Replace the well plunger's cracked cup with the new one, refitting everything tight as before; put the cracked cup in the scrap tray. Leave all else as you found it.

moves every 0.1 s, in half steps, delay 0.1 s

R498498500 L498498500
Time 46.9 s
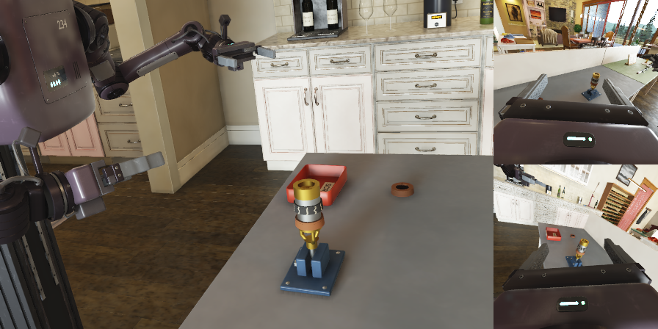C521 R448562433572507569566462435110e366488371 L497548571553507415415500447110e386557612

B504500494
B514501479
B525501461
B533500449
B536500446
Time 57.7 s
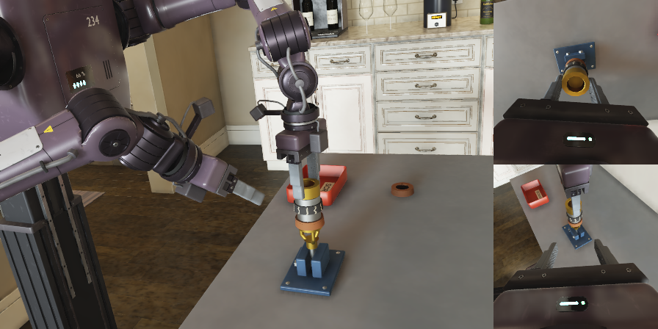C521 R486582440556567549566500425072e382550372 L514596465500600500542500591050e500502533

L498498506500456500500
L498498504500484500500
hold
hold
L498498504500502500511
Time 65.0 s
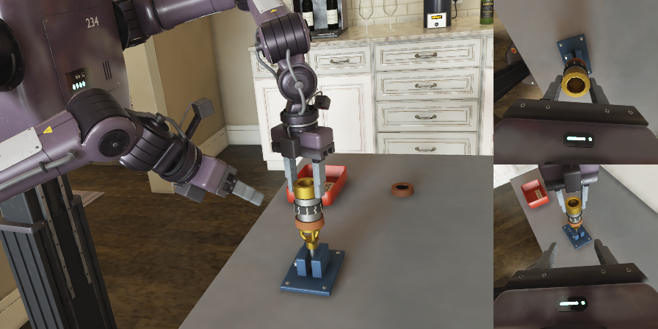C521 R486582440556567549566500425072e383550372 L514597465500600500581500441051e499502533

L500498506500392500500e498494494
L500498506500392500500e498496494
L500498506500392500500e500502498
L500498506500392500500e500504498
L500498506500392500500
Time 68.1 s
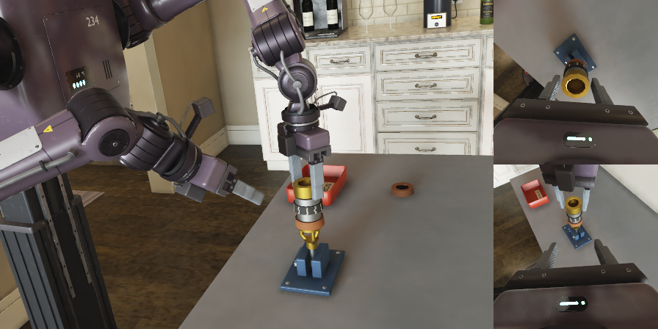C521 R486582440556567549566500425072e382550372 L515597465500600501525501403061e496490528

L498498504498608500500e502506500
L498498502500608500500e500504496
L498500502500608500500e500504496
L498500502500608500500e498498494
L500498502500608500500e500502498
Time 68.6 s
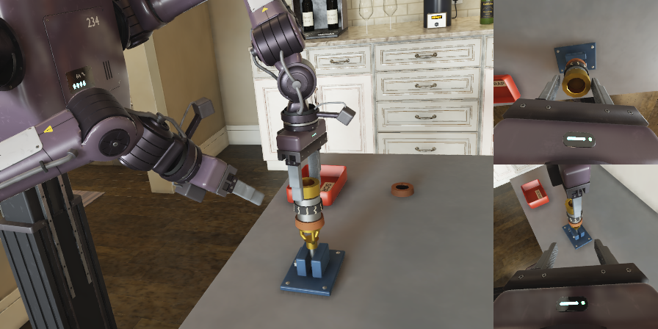C521 R486582440556567549566500425072e382550372 L514597465500600500436500423061e496490529

L500498502498608500500
L498500504498608500500e500500498
L498498502500608500500e504510500
L498498502500608500500e502508496
L500500504500608500500e498498496
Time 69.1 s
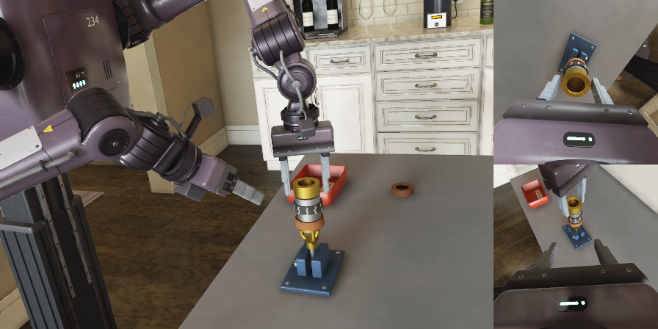C521 R486582440556567549566500425072e382550372 L514597465500600500401500516061e496490529

L498498502500608500500e498498496
L498498502500608500500e498500494
L498498502500606500500
L498498502500596500500
L498498502500578500500
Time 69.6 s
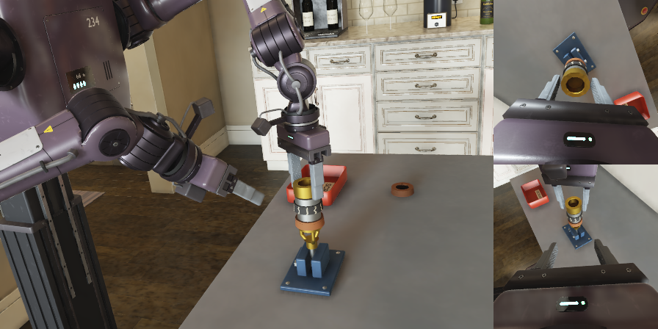C521 R486582440556567549566500425072e382550372 L514597465500600500462500593061e495488528

L500500504500544500500
hold
L498498504498502500500
L498498502498500500478
hold
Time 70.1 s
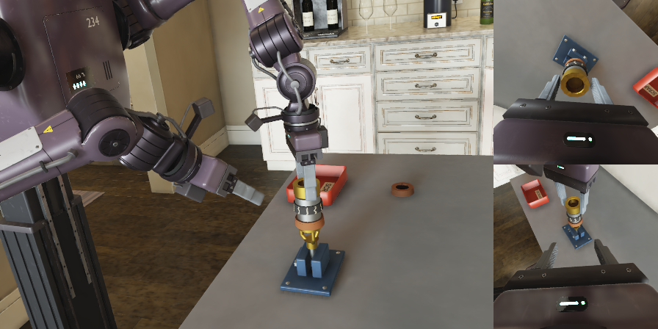C521 R486582440556567549566500425072e382550372 L514597465500600500490500600061e494485526

hold
hold
hold
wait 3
L498498504502466500500
L498498504502430500500
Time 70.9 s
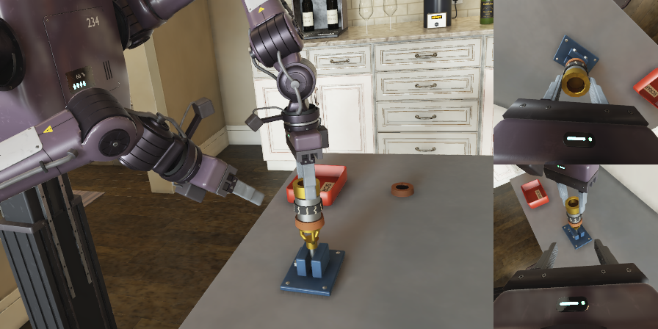C521 R486582440556567549566500425072e382550372 L514597465500600499490501599050e494485526

L500498504500410500500
L500498504500398500500
L500498504500394500500
L500498504500392500500
L500498504500392502500
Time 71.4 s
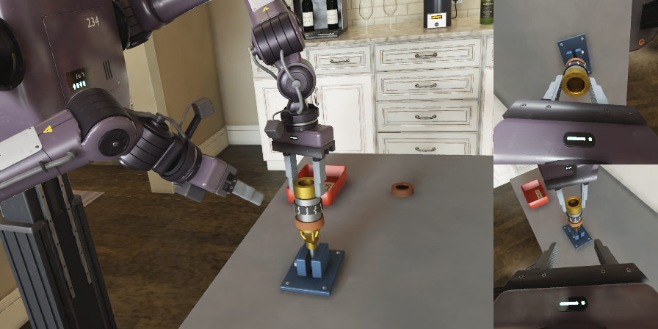C521 R486582440556567549566500425072e382550372 L514597465500600500413501548050e498494531

L500498504500392502500
L500498502500392502500
L502498504500392502500e504520500
L502498504500392502500
L502498504500392502500e502510500
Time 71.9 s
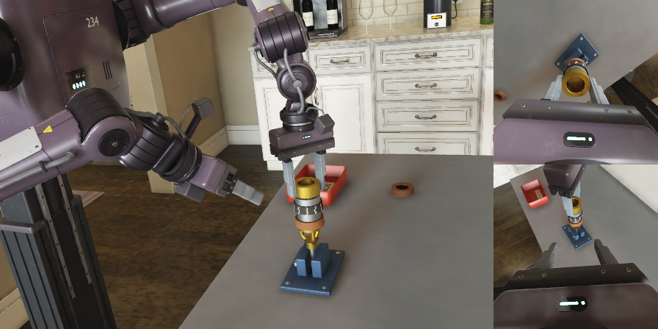C521 R486582440556567549566500425072e382550372 L514597465501600500409501458050e499499533

L502498504500392500500
L502498504498392500500e500502498
L502498504498390500500e500500498
L502498504498392500500e498496494
L502498504498392500500e498496494
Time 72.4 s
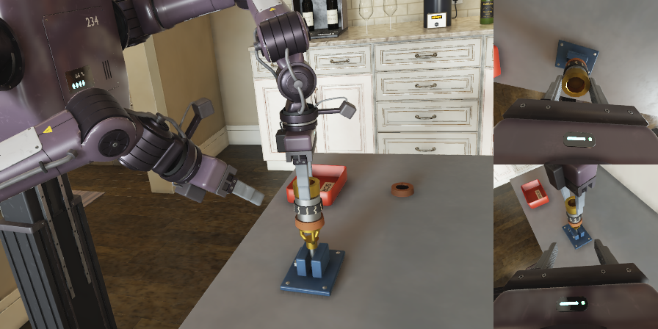C521 R486582440556567549566500425072e382550372 L514597465500600501501501400050e499501533

L502498506498392500500e500500500
L502498506500392500500e500504496
L502498506500392500500e500502498
L500498506500392500500e500502498
L500498506500392500500e500500498
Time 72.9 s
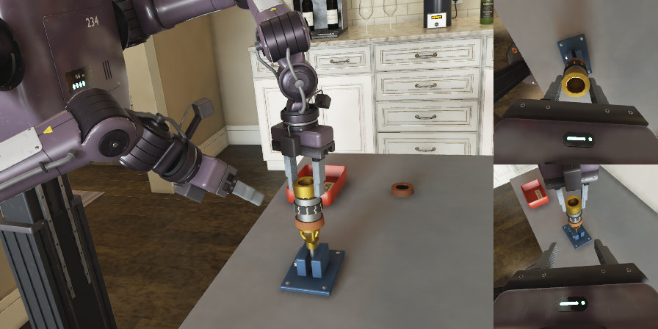C521 R486582440556567549566500425072e382550372 L514596465500600500581501441050e499501533

L500498506500392500500e500502498
L500498506500392500500e500502498
L500498506500392500500e500504498
L500498506500392500500e498498492
L500498506500392500500
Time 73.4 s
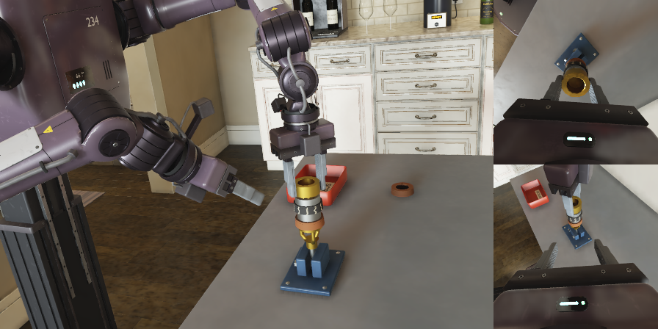C521 R486582440556567549566500425072e382550372 L514596465499600500591501540050e500501533

L500498506500394500500
L498498506500406500500e502518498
L498498504500424500511
L498498504500456500500
L498498504500484500500
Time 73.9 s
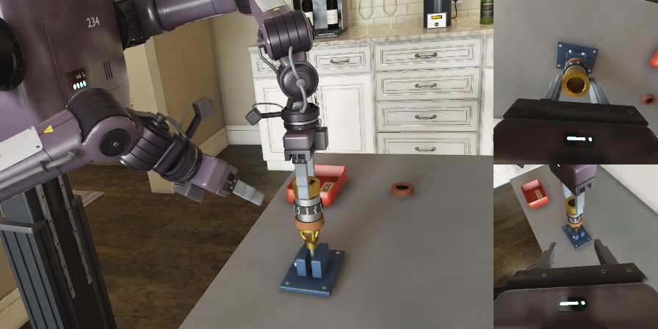C521 R486582440556567549566500425072e382550372 L514596465500600500519501598050e500505535

hold
hold
hold
L498500502500500500500
hold
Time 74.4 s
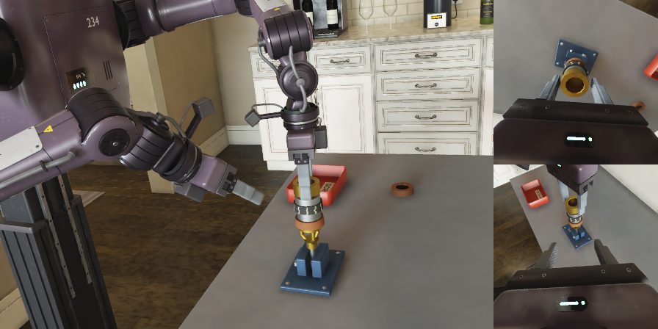C521 R486582440556567549566500425072e382550372 L514596465500600500516500599061e500505535

hold
hold
L498498502500534500500
L500498502500570500500
L500498502500590500500e497478490
L498498502500602500500
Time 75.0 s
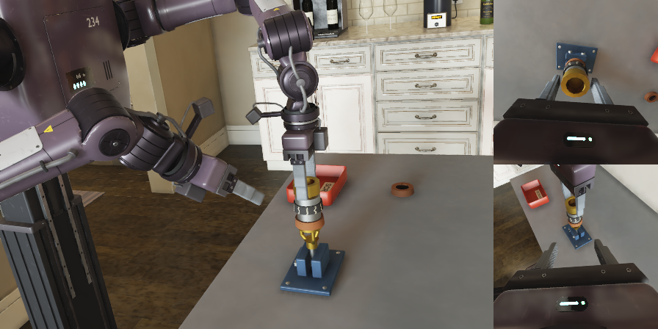C521 R486582440556567549566500425072e382550372 L514596465500600500541500591061e500504534

L498498502500606500500
L498500504500608500500e495478488
L498498504500608500500
L498498504500608500500e493474488
L498498502500608500500
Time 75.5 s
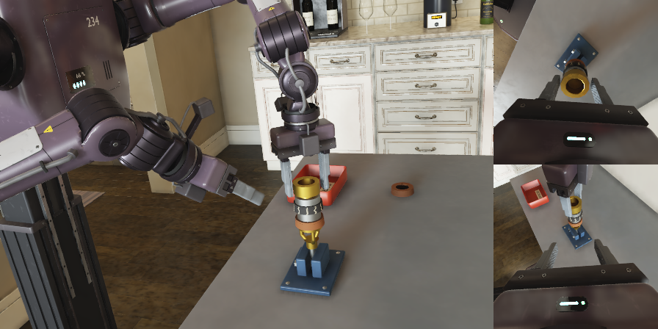C521 R486582440556567549566500425072e382550372 L514596465500600500599500514061e499497532

L500498502498608500500e491474483
L500498502498608500500
L498498504500608500500
L498500504500608500500e495490490
L498500502498608500500e500502498
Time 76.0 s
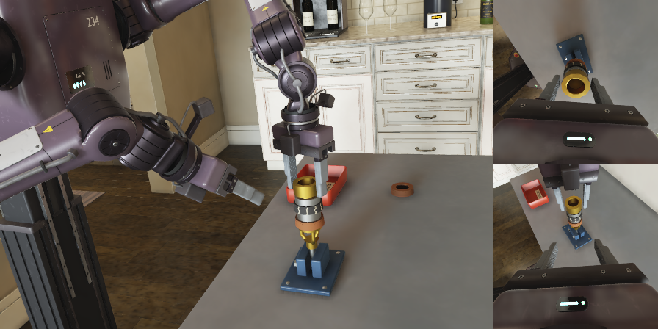C521 R486582440556567549566500425072e382550372 L514596465500600501553501415061e496489528

L500498502498608498500e504510502
L500498502500608498500
L498500504500608500500e500502494
L498498502500608500500e500502498
L500498502500606500500e500504496
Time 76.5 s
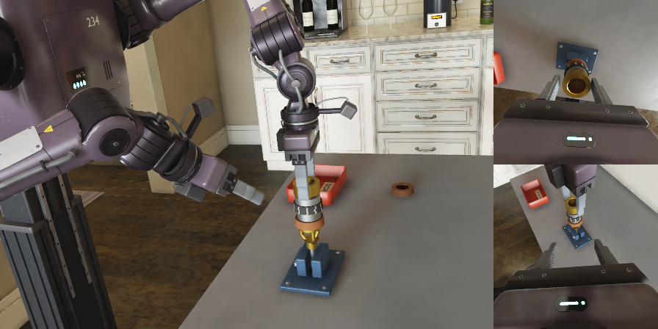C521 R486582440556567549566500425072e382550372 L514596465500600500463500407061e496489529

L498498502500608500500e500504496
L498498502500608500500e500502496
L500498504500608500500e502506500
L500498504500608500500e502506498
L498500504500608500500
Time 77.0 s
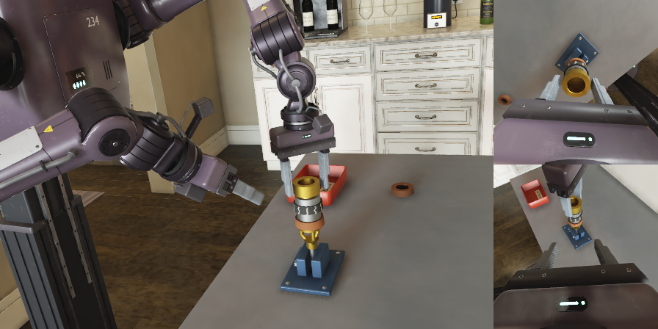C521 R486582440556567549566500425072e382550372 L514596465500600500401500485061e496490529

L498500502500608500500e498500494
L498498502500608500500e504512502
L498498502500608500500
L500498502500606500500
L498498502500596500500
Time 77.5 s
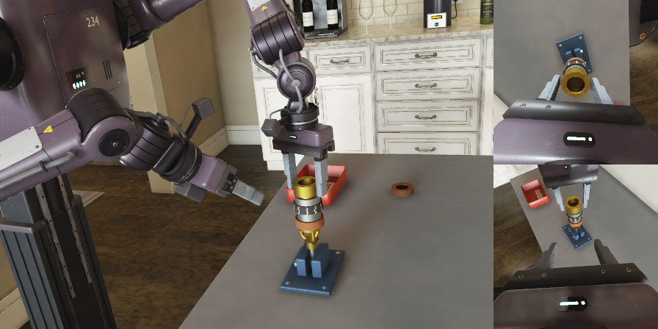C521 R486582440556567549566500425072e382550372 L514596465500600500445500584061e495487528

L496500502500578500500
L498500502500544500500
L500498504500514500500
L500498504
L500498504500500500478
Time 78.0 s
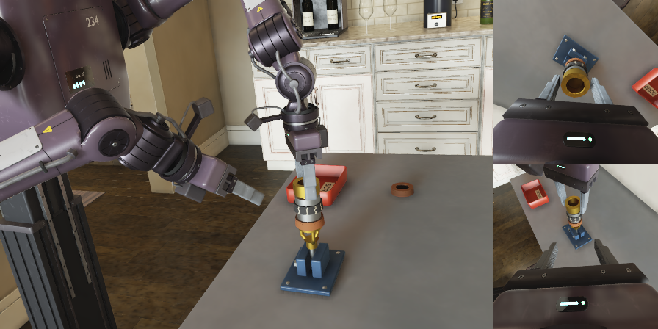C521 R486582440556567549566500425072e382550372 L514596465500600500490500599061e494484526

L498498502
hold
hold
hold
hold
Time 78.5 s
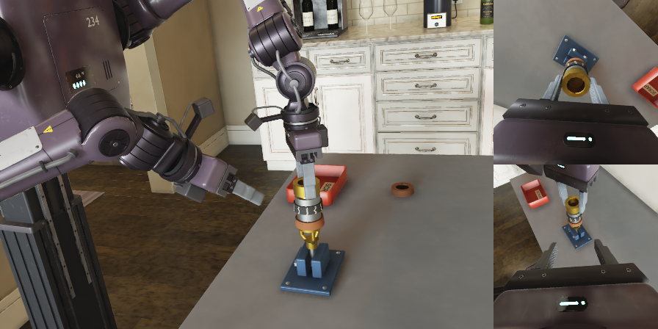C521 R486582440556567549566500425072e382550372 L514596465500600500490500600051e494484526

hold
hold
L498498504500466500500
L498498504500430500500
L500498502500410500500
L500496502500398500500
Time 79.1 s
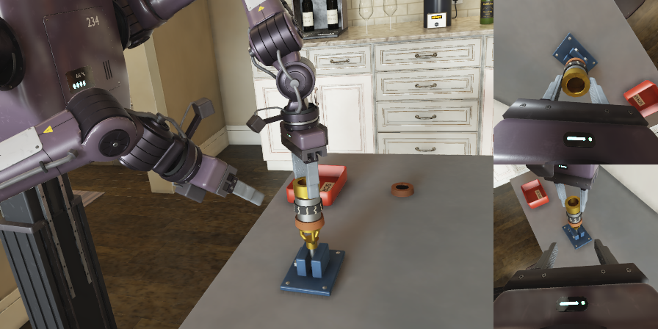C521 R486582440556567549566500425072e382550372 L514596465500600500456500590051e495488528

L500496502498392500500
L500494502498392500500
L500494502498392500500
L502494502498392500500
L502494502498392500500
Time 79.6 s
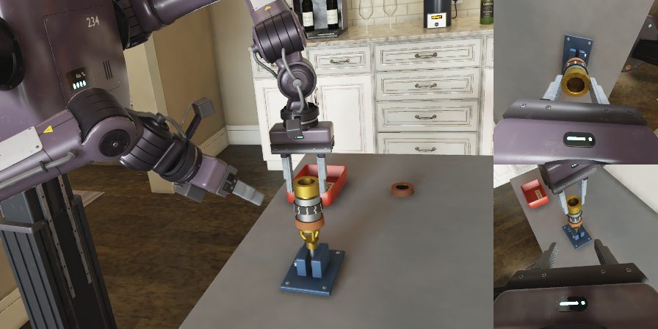C521 R486582440556567549566500425072e382550372 L514596465500600500402500519051e498495531

L502494504500392500500
L502494504500392500500
L502494504500392500500e500502498
L502494504500392500500e498492496
L502494504500392498500e498494496
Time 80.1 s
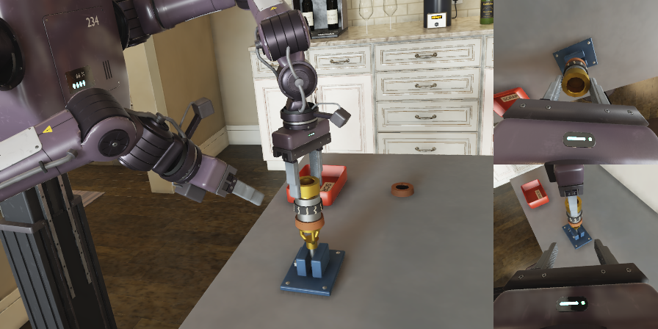C521 R486582440556567549566500425072e382550372 L514596465500600500442500418051e499500533

L502494504500392498500e500500498
L502494506500392500500e500500498
L502494506500392500500e500502498
L502494506500392500500e498496494
L502494506500392500500
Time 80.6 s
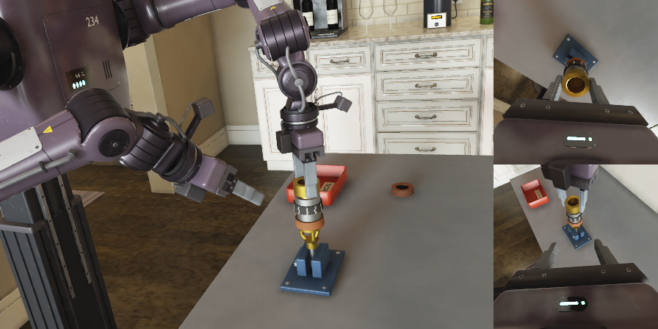C521 R486582440556567549566500425072e382550372 L514596465500600500541500409051e499500533

L500494506500392500500e500502498
L500494506500392500500e498496492
L500494506500392500500e498494494
L500494506500390500500e500502496
L500494506500392500500e498496492
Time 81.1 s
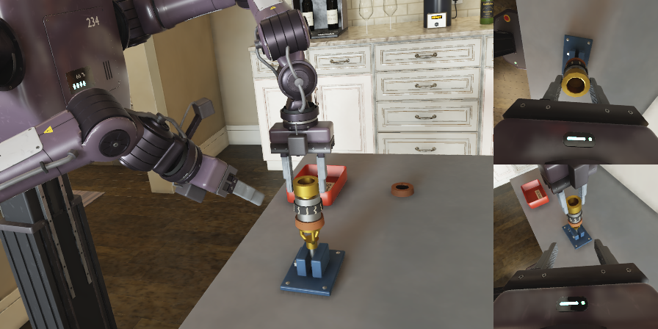C521 R486582440556567549566500425072e382550372 L514596465500600500599500490051e499501534

L500494506500392500500e498494494
L498494506500392500500e498498492
L498494506500392500500
L498494506500394502500e500504496
L498494504500404502500
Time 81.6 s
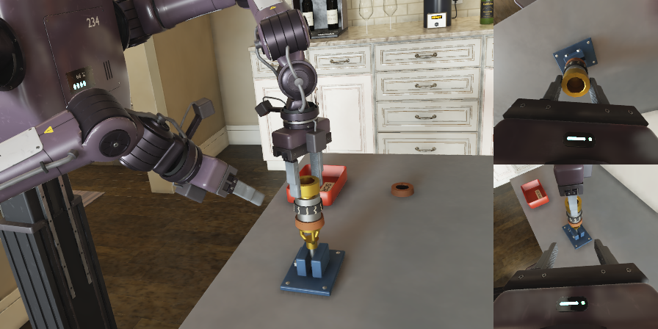C521 R486582440556567549566500425072e382550372 L514596465500600500559500581051e499501534

L498494504500422500500e500506496
L498494504500456500500
L498494504500486502500
hold
hold
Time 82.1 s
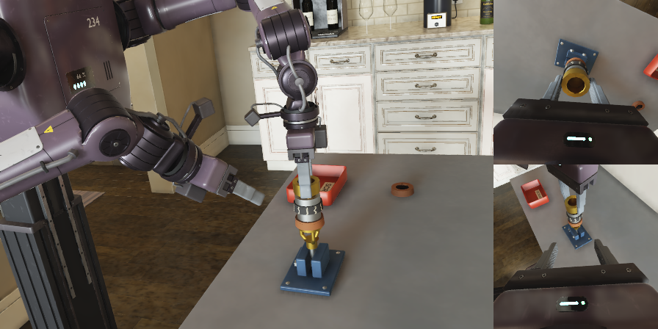C521 R486582440556567549566500425072e382550372 L514596465500600500515500599051e500502534

L498496504500502500510
L498498504500504500500
hold
hold
hold
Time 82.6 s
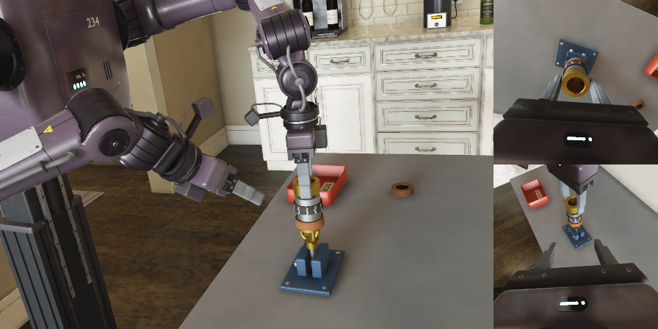C521 R486582440556567549566500425072e382550372 L514596465500600500517500599060e500502534

L498500502500506502500
L498500502500532500500
L498500502500562500500
L498498502500586500500
L498498502500602500500e495476488
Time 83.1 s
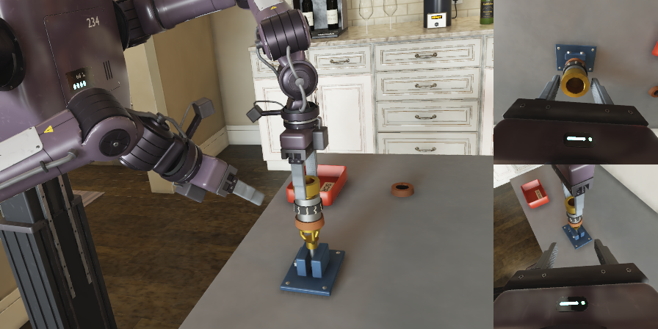C521 R486582440556567549566500425072e382550372 L514596465500600500557500582061e499500533

L498500504500608500500
L500498504500608500500e493472488
L500498504500608500500
L500498502500608500500e491476483
L498500502500608500500
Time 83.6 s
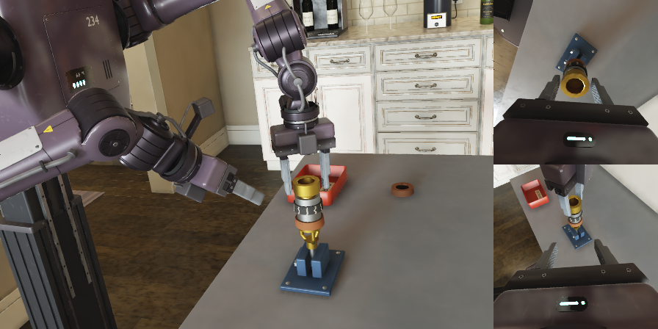C521 R486582440556567549566500425072e382550372 L514596465500600501600500503061e498494531

L498498502498608500500
L498498502498608500500e494488492
L500498504500608500500e498500494
L500498504500608500500e502508496
L500500502500606500500e500502496
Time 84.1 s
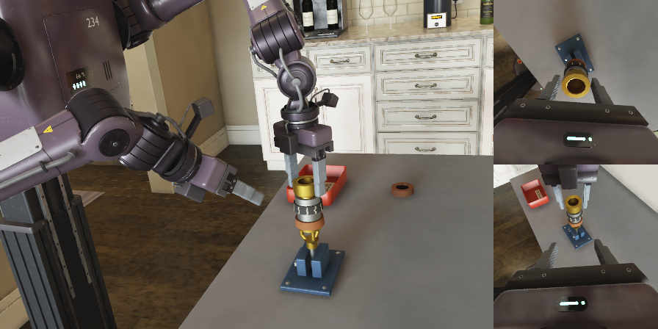C521 R486582440556567549566500425072e382550372 L514596465500600500544500410061e496489529

L498500502500608500500e500504496
L498498502500608500500
L498498502500608500500e500500498
L498498502498608500500e502504500
L500500504498608500500e502504500
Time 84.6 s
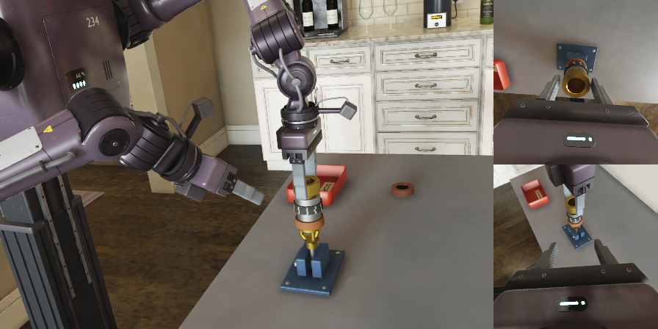C521 R486582440556567549566500425072e382550372 L514596465500600500445500417061e496489529

L500498504500608498500e502506500
L498498502500608500500e502508498
L498498502500608500500
L498498502500608500500e498498494
L498498502500608500500e504512500
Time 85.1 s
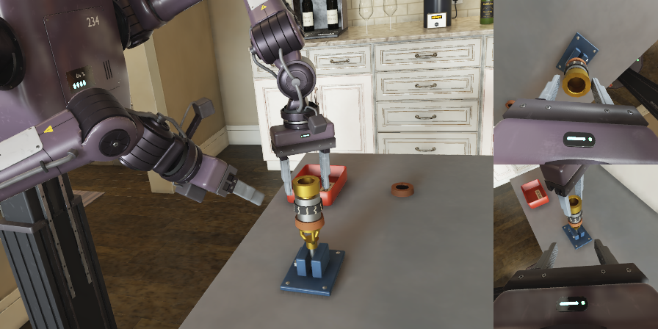C521 R486582440556567549566500425072e382550372 L514596465500600500400500506061e496489529

L498500504500608500500
L500500504500608500500e500502496
L498498502500608500500
L498500502500606500500
L500498502500596500500
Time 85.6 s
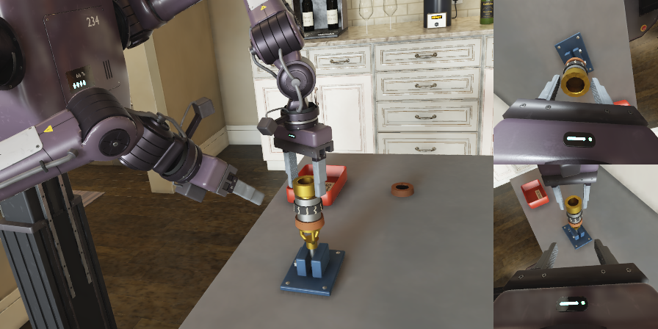C521 R486582440556567549566500425072e382550372 L514596465500600500445500584061e496488528

L498498502500578500500
L498498502500544500500
L498498504500514500500
hold
L500500504500500500478
